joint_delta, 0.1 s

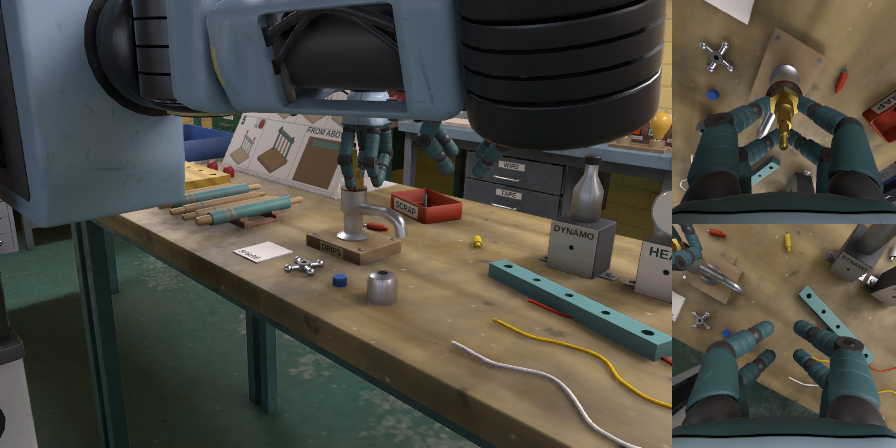R joints 90 88 -73 136 -86 79 -71, 405 -265 1048, 36 20 -91, 49 -87 0, 19, tips 18 -18 131, 19 18 131, -19 18 131, -19 -18 131. L joints 90 5 -85 80 89 -94 -80, 454 -57 976, -1 -1 -100, 91 42 -1, 20, tips 19 18 130, 19 -18 131, -19 -5 126, -19 5 125. Torso joints 684. Base. Camera -170 -652 1174, 65 69 -30, 73 -68 1

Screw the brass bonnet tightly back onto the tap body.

R500500500501500500501501t500500500i500500500m500500500r500499500 L500503501515497498373485t500470483i499544467m500527478r500473479
